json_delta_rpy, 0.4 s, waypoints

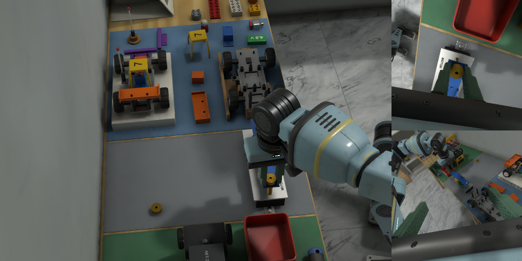R 408 -38 1157, 15 87 -48, 97 -22 -10, 110. L 432 427 873, 0 1 -100, 93 37 0, 22. Base. Camera 373 1171 1887, 18 -63 -75, -97 -23 -5

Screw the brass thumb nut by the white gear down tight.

{"right": {"position": {"x": 0.3, "y": 0.1, "z": -0.1}}, "left": {"position": {"x": 0.4, "y": 0.4, "z": -0.4}, "rotation": {"roll": 0.0, "pitch": 0.0, "yaw": -53.1}, "grip": 0.11}, "base": {"forward": -0.7, "left": 0.1, "turn_left": 0.0}}
